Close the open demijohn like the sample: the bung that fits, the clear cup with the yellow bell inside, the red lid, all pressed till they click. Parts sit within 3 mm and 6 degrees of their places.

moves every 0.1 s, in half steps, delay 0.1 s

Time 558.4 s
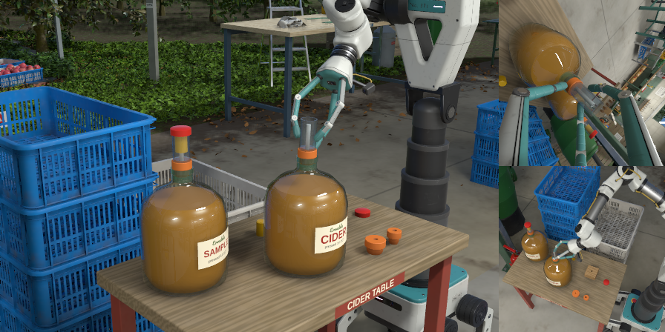C519 R535599597462568438467427440045t500459700i521509703m478509703e522501705

Ri512507500m488507500
hold
Ri513506500m487507500
Ri510506499m490506499
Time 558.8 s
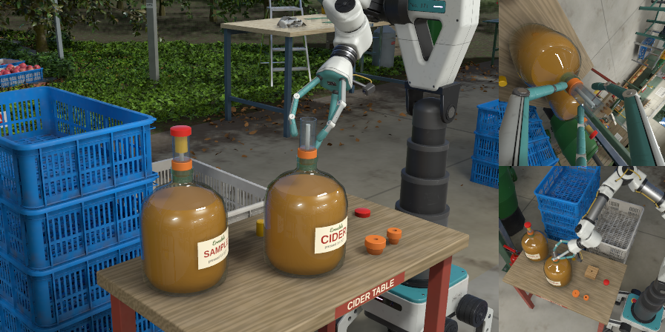C519 R535600597462568438467427440060t500459700i530515703m469515703e522501705

Ri504505498m497504498
Ri501504498m500502498
Ri499501498m502501498
Ri499500499
hold
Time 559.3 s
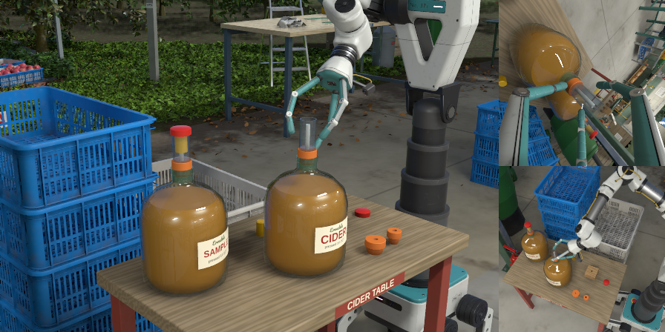C519 R535600597462568438467427440068t500459700i535520700m465520700e522501705

hold
R502476499497504495500
R502456499493514488500
R502448499480536468500
R504458501469560446500
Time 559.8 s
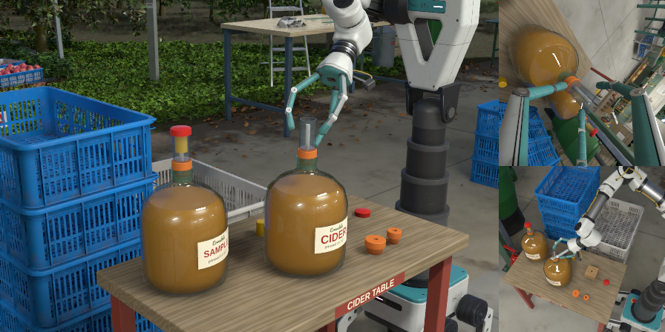C519 R535596596462568438462427443068t500459700i535520700m465520700e522501706

R502472501459576431500e469534521
R502478501455586423500e466546520
R502480501451588420500e469550516
R504480501452590418500e469556514
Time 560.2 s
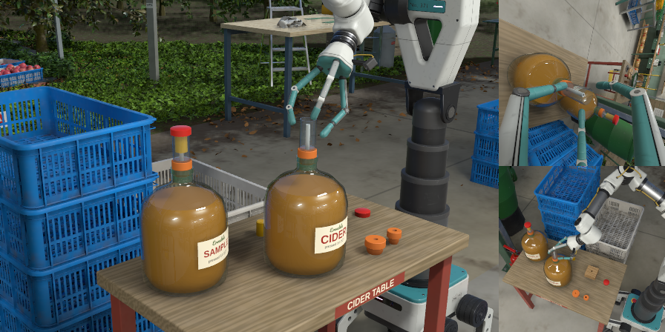C519 R534591596463569438422440481068t500459700i535520700m465520700e518504709

R502484501452590418500e471554515
R502484499452590418500
R502484499451590420500
R502484499451590420500
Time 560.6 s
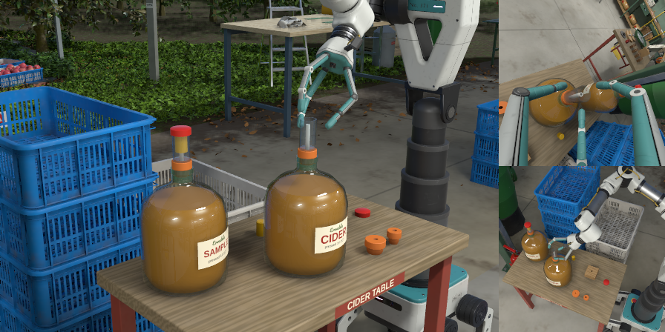C519 R535589596463570438408482534068t500459700i535520700m465520700e514512712

R502484501451590420500
R502484501451592420500
R504484501454592419500
R502484499454592419500e489554503
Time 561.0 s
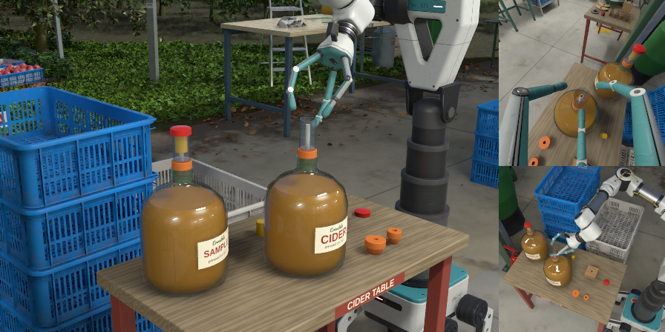C519 R535587596463570438438531572068t500459700i535520700m465520700e510521713

R502484499453590421500e491550504
R502486499453590421500
R502496501456586426500
R502508501460576435500
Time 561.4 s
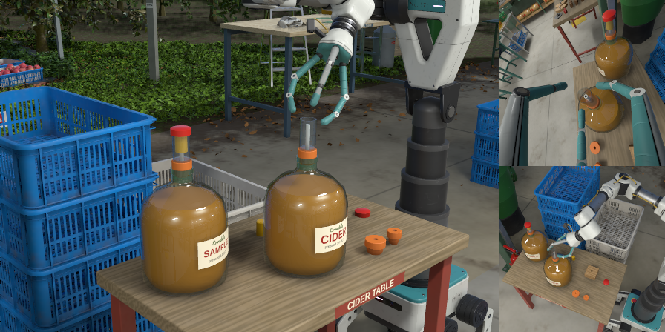C519 R534584596464570439498565576068t500459700i535520700m465520700e509529713

R502512499473554455500
R502508499484530475500
R504502499
hold
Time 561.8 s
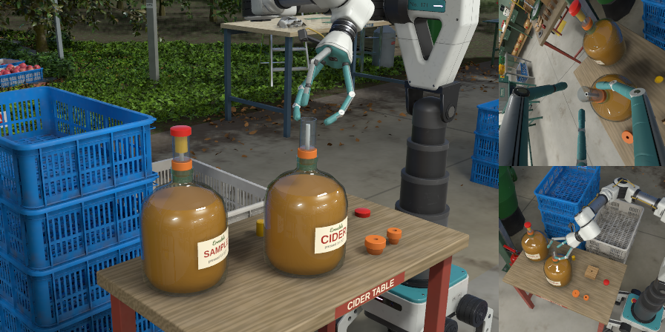C519 R534586596464570439535571561068t500459700i535520700m465520700e509537713

hold
hold
Rt500513500m500500499
Rt500508502
Rt500508502
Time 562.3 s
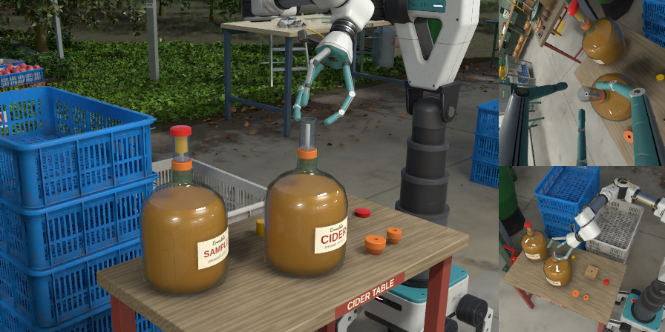C519 R534586596464570439536571560066t500462700i535520700m465520700e509537713

Rt500509501
Rt500512500
Rt500512499
Rt500512499
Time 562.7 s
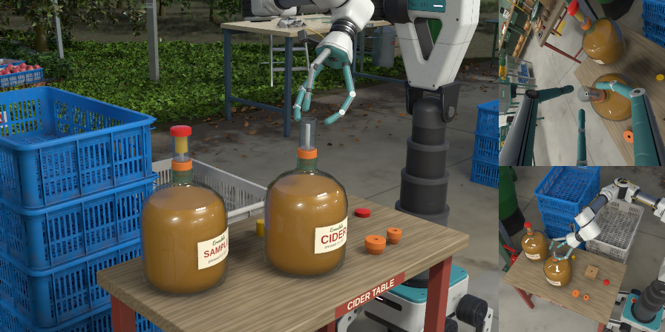C519 R534586596464570439536571560056t500477701i535520700m465520699e509537713

Rt500512498
Rt500510498
Rt500506499
Rt500502500
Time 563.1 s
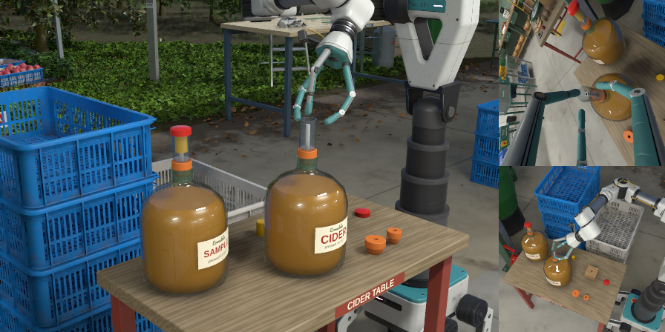C519 R534586596464570439536571560046t500491699i535520700m465520699e509537713

hold
hold
R504516499
R504532499
R504544499
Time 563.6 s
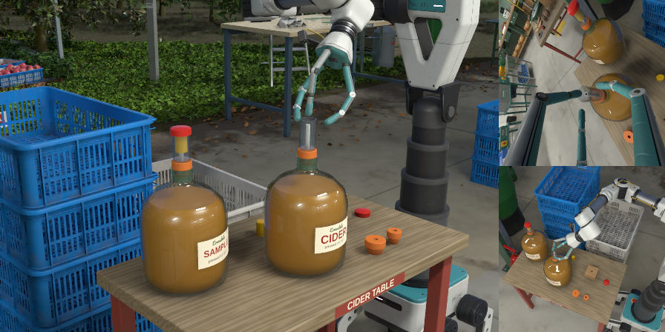C519 R534587596464570439536571560045t500493699i535520700m465520699e509537713

R504540499
R504534501
R504532501t500501500
R502534501t500505499
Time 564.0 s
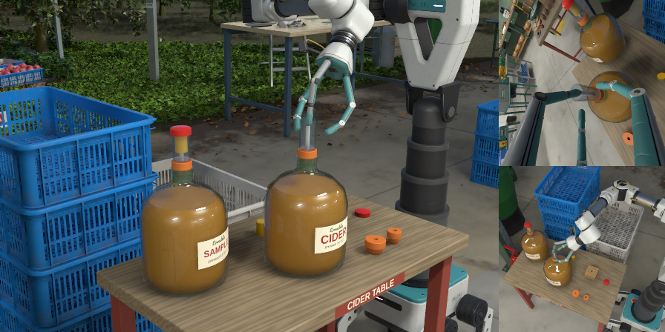C519 R535593596464570438536572560048t500489700i535520700m465520699e509541713

R501536498t500511498
Rt500518496
Rt500522495
R497522495
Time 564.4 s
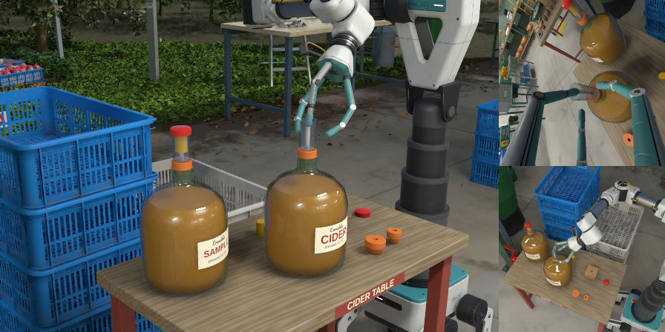C519 R535593597463568437535573558049t500487701i535520700m465520699e508542713

R499512496t500524493
R499504496t500526491
R501496498t500526490
R502478501t500524490e497478503
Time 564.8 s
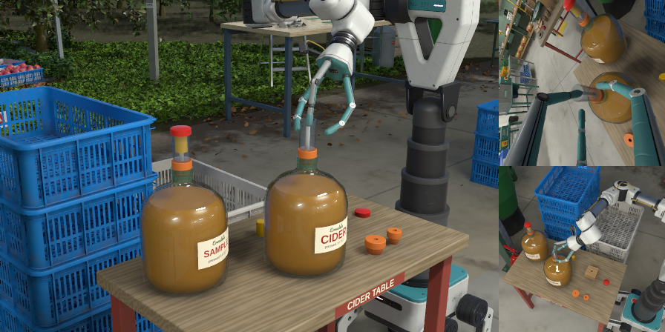C519 R534592596463569437535573559044t500495699i535520700m465520699e509542713

R505462504t500519491
R507462506t500513493
R508468508t500500498
Rt500483505
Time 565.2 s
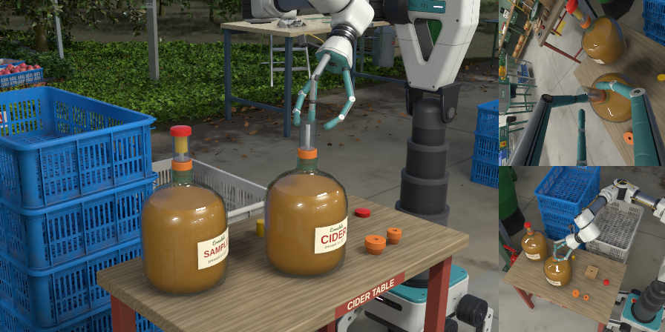C519 R534588596464570439536571560047t500509694i535520700m465520699e509538712

Rt500471509
Rt500482506
Rt500499501
R502494501t500488498i489494499m511494500
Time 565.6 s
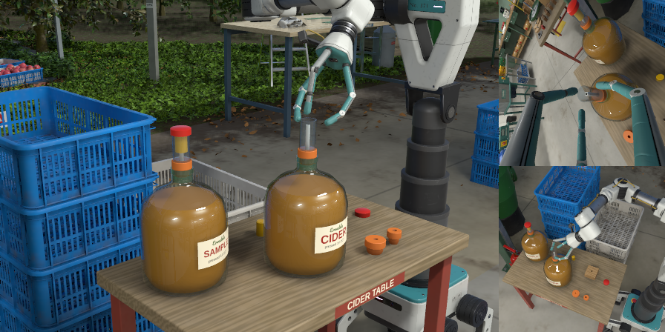C519 R534587596464570439536571560051t500484701i535520700m465520699e508537713

R497474510t500481498i494497499m506497500
R489456524t500481499
R474454551499504502500i501501500
R460472578499506502500
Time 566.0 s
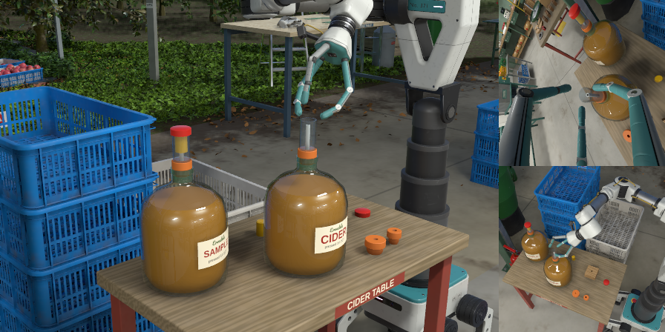C519 R533583598464570439536571560053t500467699i529516699m471516699e508536714

R452512593500508500500
R449550594500510500500
R453584587500510500500e472542588
R457602580499512502500e479548577
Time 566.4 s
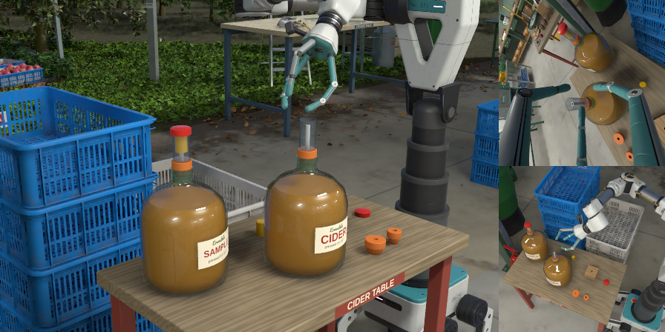C519 R525585612461570440539572558054t500467699i529517699m471517699e503536726

R463610573499512502500e485554569
R467616568499512502500e489558563
R468620562499512502500e492560560
R470622556499512502500e496560553
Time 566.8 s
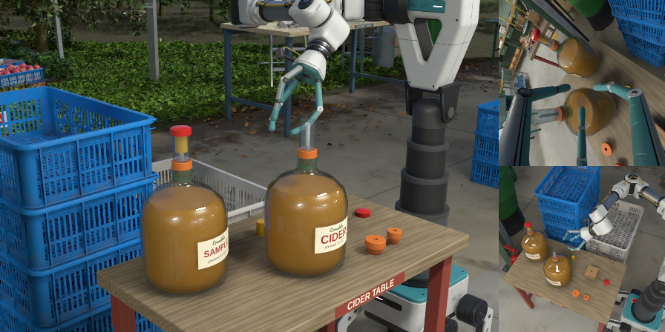C519 R519602624457569442542572555054t500467699i529517699m471517699e500544737

R472626550499514502500e500566546
R475628547499514502500e504566538
R476630541499512502500e507568533
R478630535498510501500e511566528
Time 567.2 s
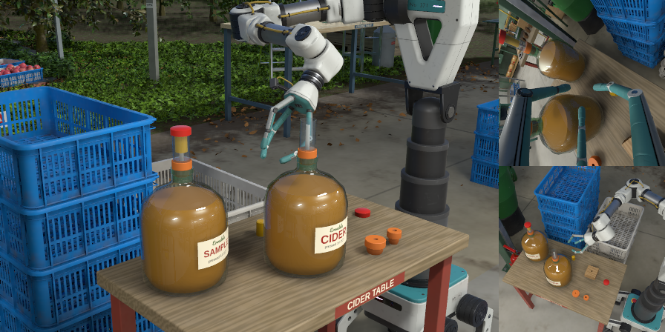C519 R513622632452569445545573552054t500467699i529517699m471517699e500554744

R481628524498508501500
R486618515500508500500
R491600504
R495576496500504500500
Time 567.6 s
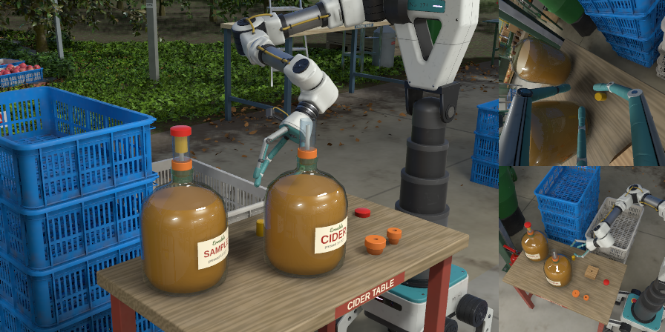C519 R510642636449568447547573549054t500467699i529517699m471517699e502565747

R499546496
R501522498
hold
hold
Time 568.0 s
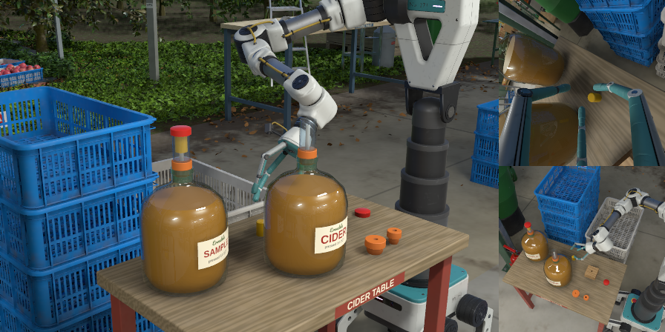C519 R509650635449568448548573548054t500467699i529517699m471517699e504570746

hold
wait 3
R501514488e503506488
R502534478e508514477
R501552473e512522470
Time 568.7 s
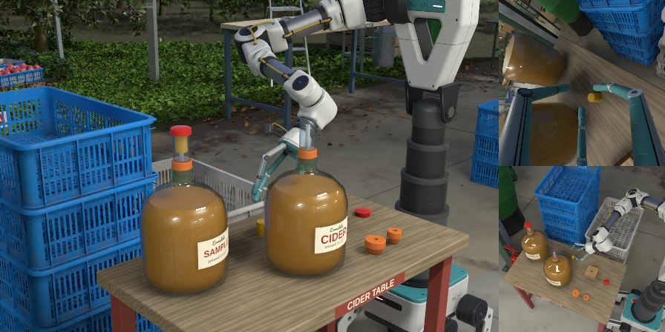C519 R509651635449568447548573548054t500467699i529517699m471517699e504571746

R501560475e510514465
R500556484e506498462
R499546489e500482461
R499526496e499480473
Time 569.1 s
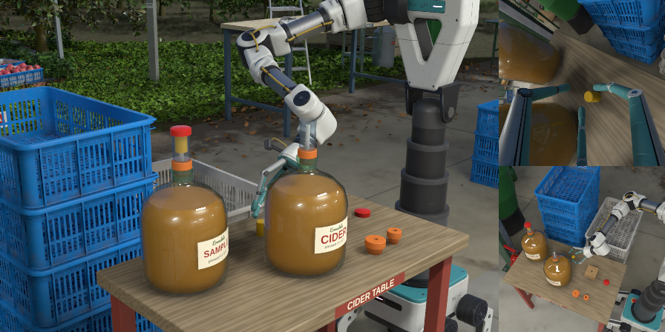C519 R509661631449568447548573548054t500467699i529517699m471517699e505573740

R501512498e498486485
hold
hold
hold
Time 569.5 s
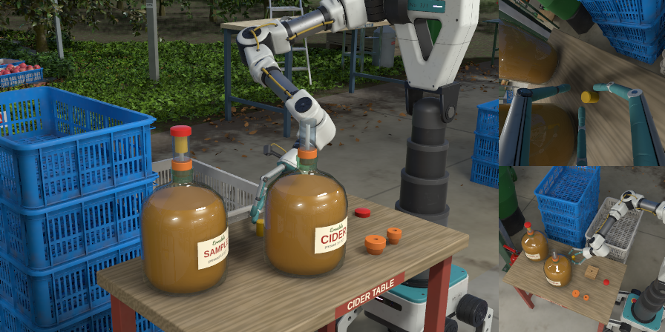C519 R508663630449568447548573548054t500467699i529517699m471517699e505571736

hold
Ri494497501m506497501
hold
Ri494496501m506497501
Ri493496500m507496500
Ri492495499m508495499
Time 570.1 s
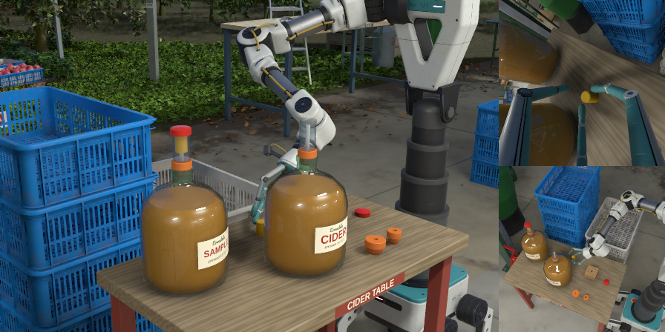C519 R508663630449568447548573548045t500467699i523514700m477514700e505570736

Ri492495499m508495499
R502498501
Ri492497499m508496499
Ri490497498m509497499
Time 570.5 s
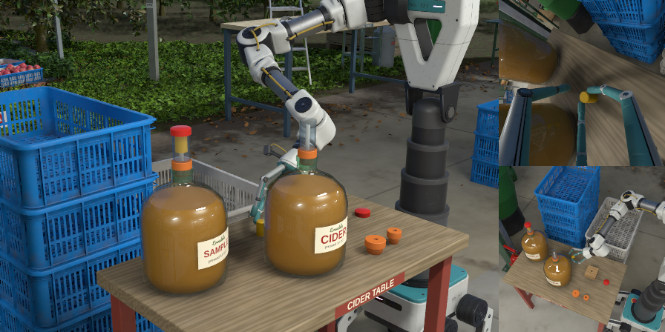C519 R508663630449568447548573548035t500467699i517508700m482509700e505570736

Ri489498498m510498499
Ri487499497m513499497
Ri486500496m515500496
Ri485501496m515502496
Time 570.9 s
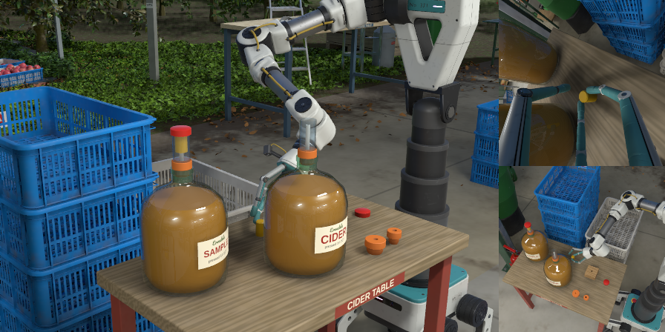C519 R508663631449568447548573548034t500467699i516508701m483508701e505571736

hold
R502492501
R504466499
R505432497
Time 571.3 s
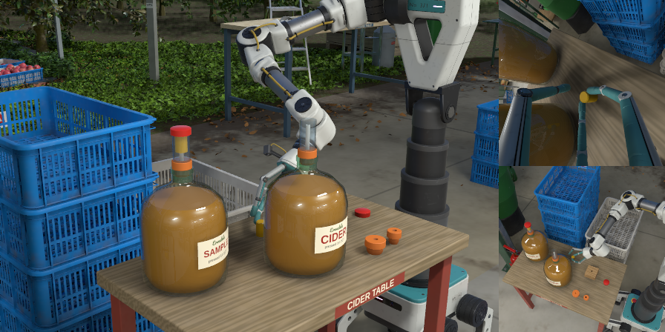C519 R508663631449568447548573548035t500467699i516509701m483511701e505570736

R507394491500498500500e481442509
R509370488500496500500e479428507
R511356482500494500500e479418507
R515352481502492501500e482418505
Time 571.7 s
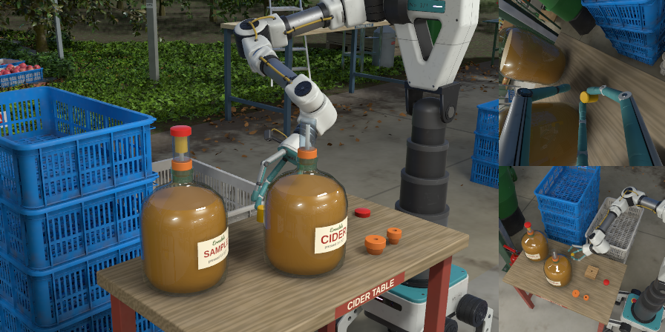C519 R509650630449568447547573549035t500467699i516509701m483512701e503564738

R519352476502490501500e484418504
R522352473502488501500e486418505
R523354469502486499500e492418500
R527354464501486498500e494418498
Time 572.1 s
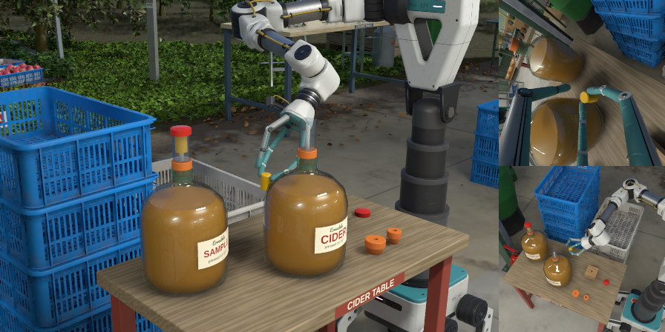C519 R511628626452568445545573551035t500467699i516509701m483512701e500551738

R530356460501486498500
R533358455500486500500
R537362450502486501500
R541366443502486501500e511434466
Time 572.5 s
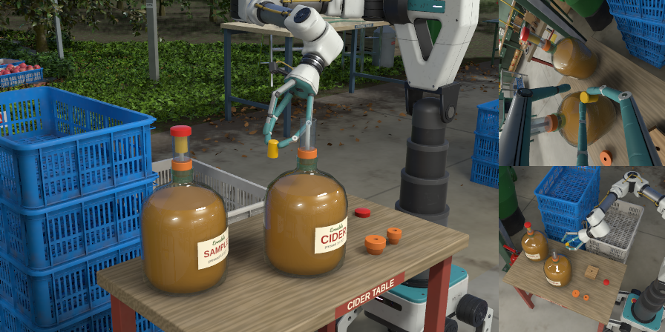C519 R516605620457569442541572555035t500467699i515509701m483512701e500538736

R550374433500486500500e520434451
R554384424500488500500e525442438
R563406416500490500500e528456427
R564430412500492500500e535470418
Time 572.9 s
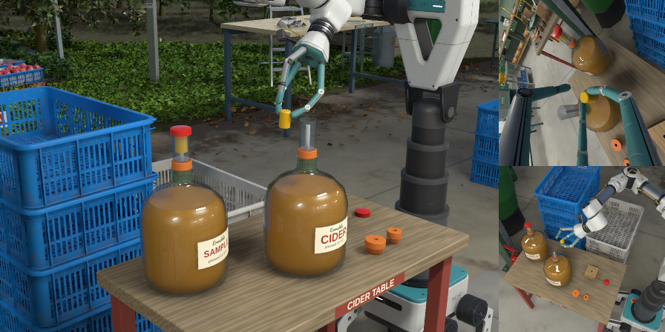C519 R522585610461569439537572558035t500467699i516509701m483512701e503528728

R560458419e534482422
R549482435e528494437
R533494457
hold
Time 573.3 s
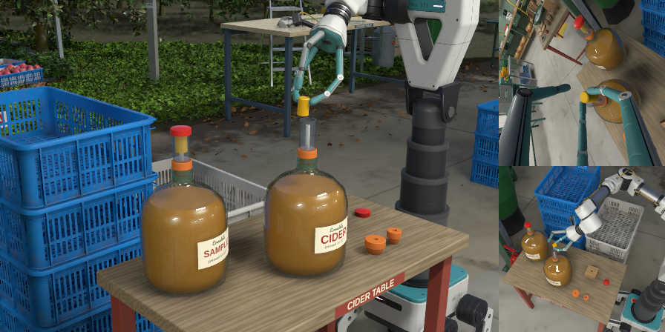C519 R531577597463570438535572560035t500467699i515509701m483512701e509524716

hold
R504498499
hold
hold
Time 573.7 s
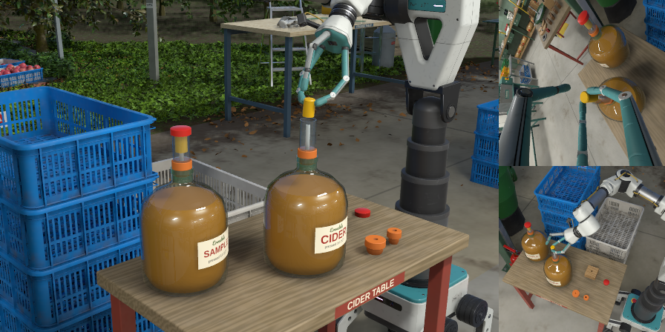C519 R533577594463569438535572560035t500467699i515509701m483512701e510524713

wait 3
R501500498498500493500
R497504497495500486500
R495518496496500484500
R496532499
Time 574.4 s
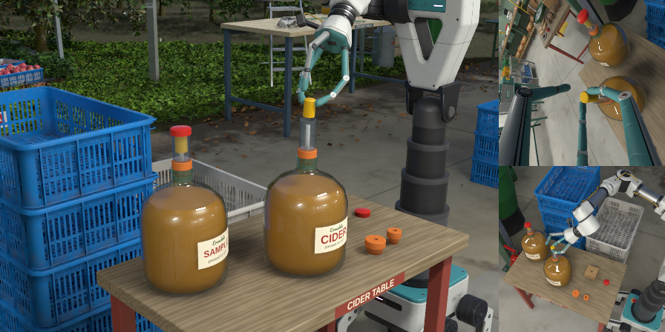C519 R533577594465570437537572559035t500467699i515509701m483512701e509525714

R501540498
R504542499
R504530499
R504516501
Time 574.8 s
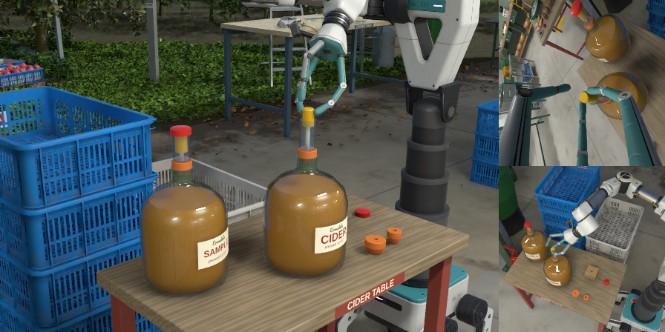C519 R533583594468571437540570558035t500467699i515509701m483512701e508529715

hold
hold
hold
hold
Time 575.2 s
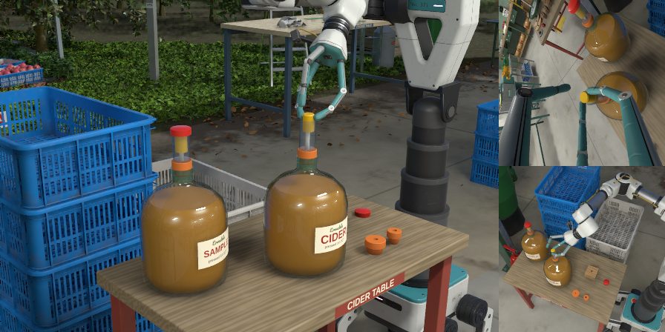C519 R533585594469570436540571558035t500467699i515509701m483511701e508530715

hold
R502500501m513499497
hold
hold
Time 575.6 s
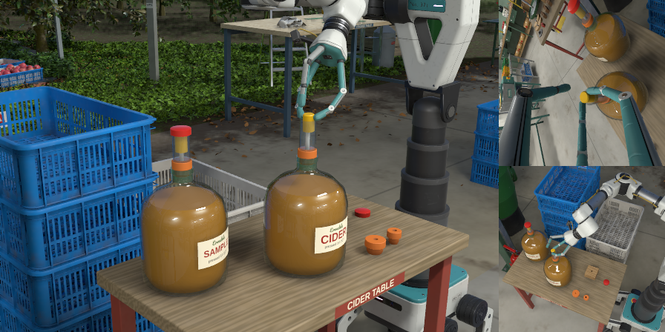C519 R533585594469571436540571558035t500467699i515510700m483511701e508530715

Ri507504500m493504500
Ri506503499m494504499
hold
Ri508506501m496503500
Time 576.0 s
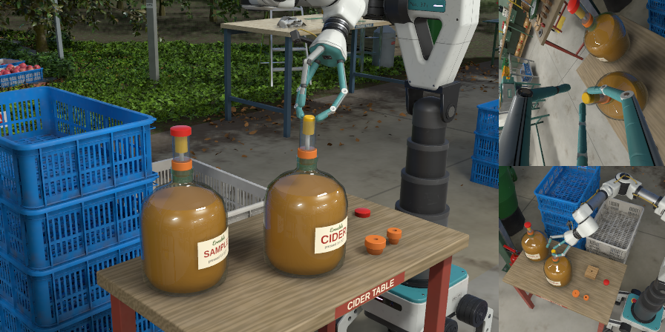C519 R533585594469571437540570558040t500467699i518510699m478514701e508530715

Ri510508502m499501501
Ri510509502m500500501
Ri510510502
Ri509511502m501499500
Ri508511502
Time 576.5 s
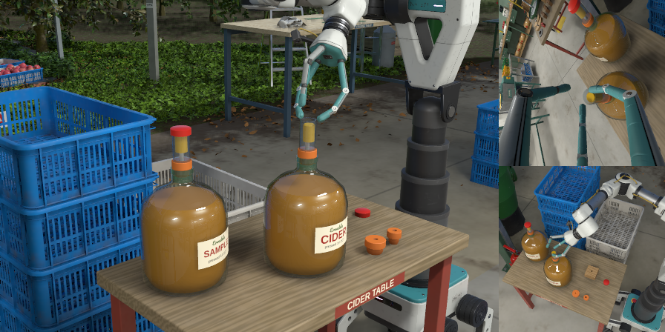C519 R533585594469570436540571558044t500467699i521512699m476515701e508530715

Ri507511502
Ri506511502
Ri505510502
Ri505510502
hold
R503504503t500501500i508503501m496501498
R509512511t500500501i511505501m494502498
R518520519i512506501
R524528527t500499500i511508501
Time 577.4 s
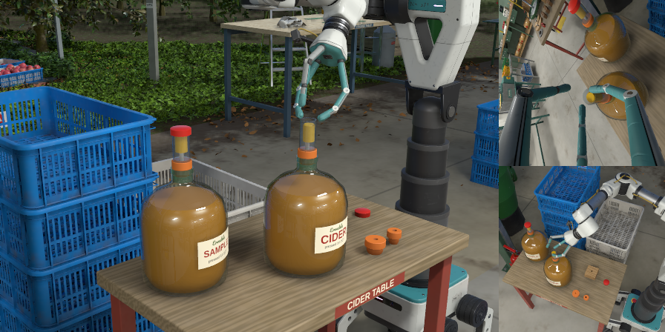C519 R533585594468570436540571558046t500467699i522511699m474516700e508530715

R527526528i501501500
R524530525i498499500e496510507
R519536520i497498500
R513538512i498499500
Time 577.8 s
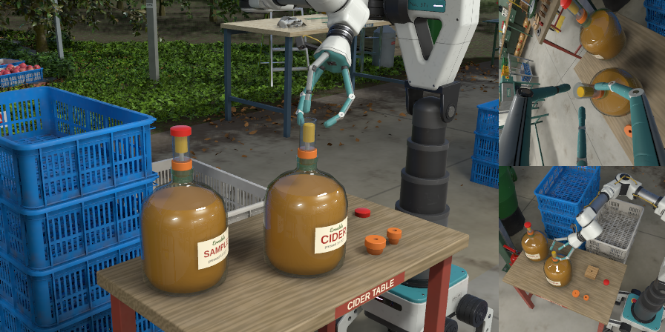C519 R536590598468570436540571558056t500466699i531518700m471517699e507532716

R507536506
R503524503
hold
R501504502
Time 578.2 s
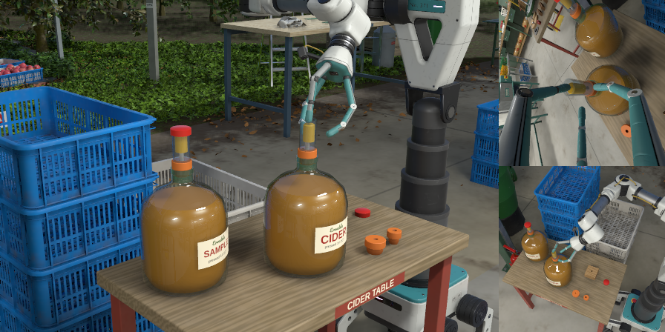C519 R537596600468571437540570558055t500466699i530517700m471517699e507535716

Rt500501500
Rt500502500
R502498501
R502492501t500503500
R502482501
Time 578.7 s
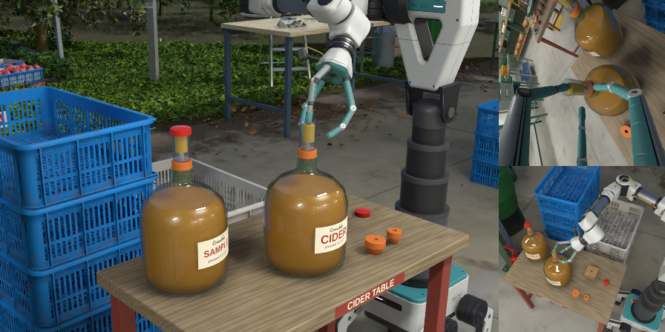C519 R537596600468570436540571558056t500465700i530517700m471517699e507535717

R502470501t500503500
R502460499
R504466499t500499500
hold
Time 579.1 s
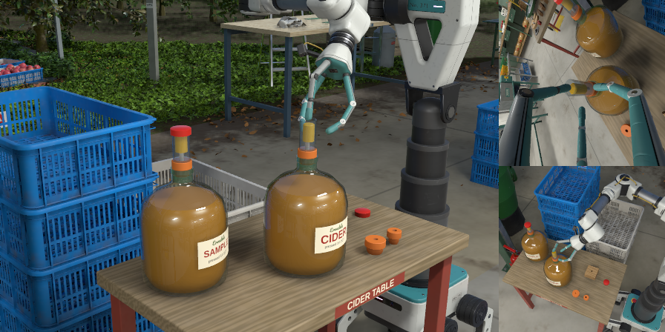C519 R537593600468570436540571558054t500468700i530517700m471517699e507533717

hold
R502496501
hold
hold
hold
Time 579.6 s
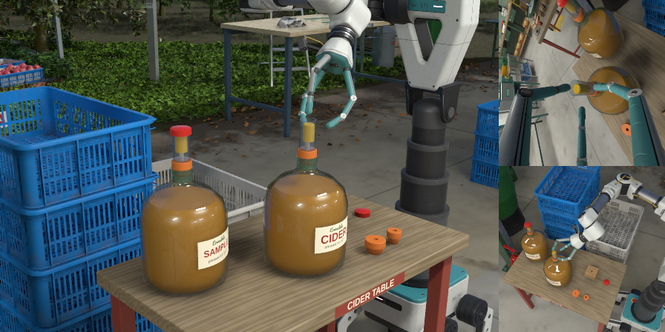C519 R537590600468571437540570558055t500467700i530517700m471517699e507532717

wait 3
R516496523t500497500i502501500m498501500
R530494548e492492521
R547500579502500501500m498501500e487490532
R558512599i501501500e489490532
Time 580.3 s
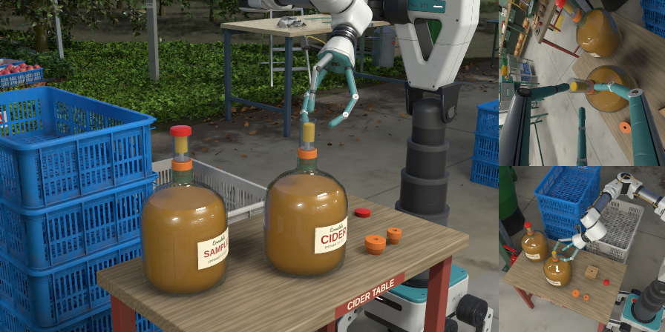C519 R539590604469571436540571558059t500464700i531518700m469518699e506532718

R562528613504500501500
R565542617504502501500
R564552615506502502500
R562560613506502502500
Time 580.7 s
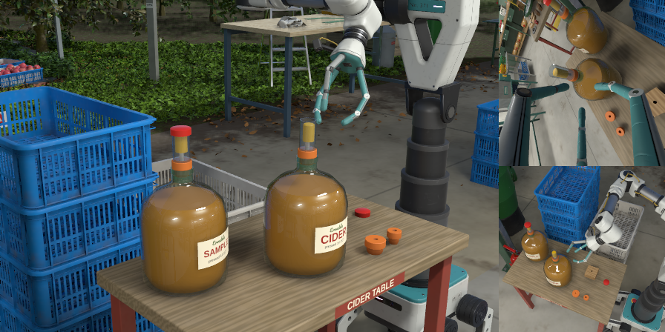C519 R548595622468571437540570559060t500464700i531518700m469518699e504531723

R562566608506502502500e495532503
R560572608506502502500e502538494
R559578603506502500500e505546489
R557584601506502500500e506556485
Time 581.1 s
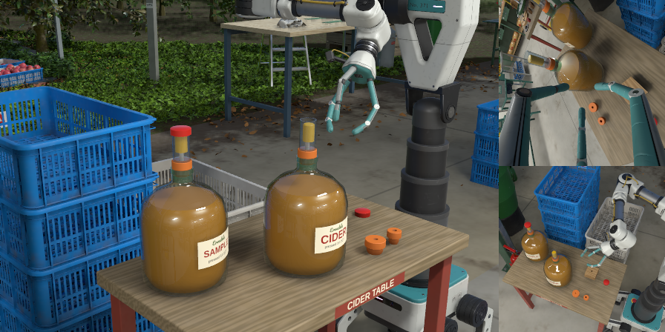C519 R557605639467572440540569560060t500464700i532518700m469518699e504536723

R557590596506502500500
R554594591506502502500e517566467
R556596582506502502500e538496415
R552598574506502502500e571428362
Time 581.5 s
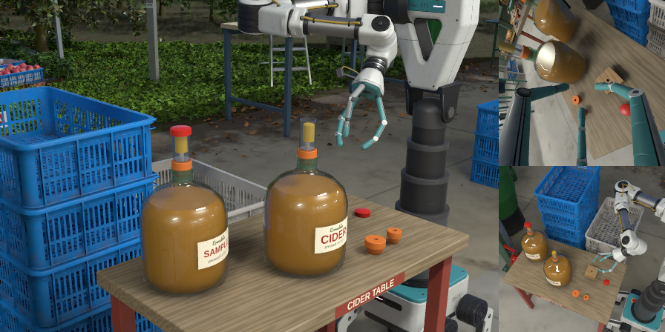C519 R566620654466574442541567562060t500464700i532518700m469518699e506546719

R544604566e582440359
R537614560506502502500e573506392
R530618548e550570439
R528616533506502500500e536596466
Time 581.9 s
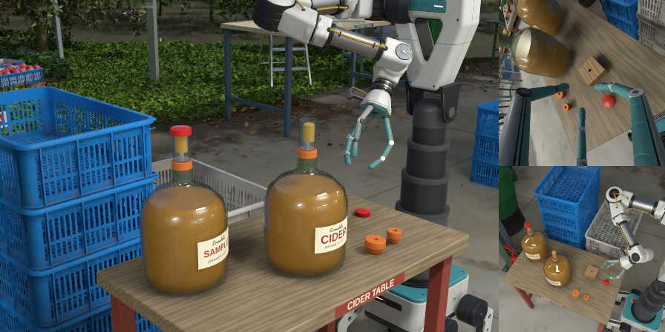C519 R573637665465575444541566563060t500464700i532518700m469518699e517541699

R522600517e525586484
R517582505e519566491
R511554499
hold
